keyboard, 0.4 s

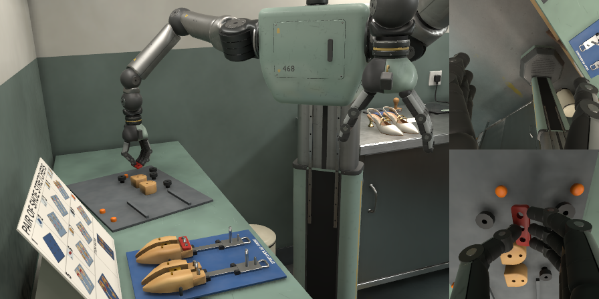R -352 503 1574, -2 100 -1, 82 2 58, 7, tips 0 -12 143, 23 12 145, 0 13 145, -23 13 145. L 287 221 782, 0 100 0, -89 0 45, 126, tips 0 76 145, 23 -74 147, 0 -74 147, -23 -74 147. Base. Camera 1429, -1 29 96, 100 4 0

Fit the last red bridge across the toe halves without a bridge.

R> d21 r20 s56 e2 j1 x7
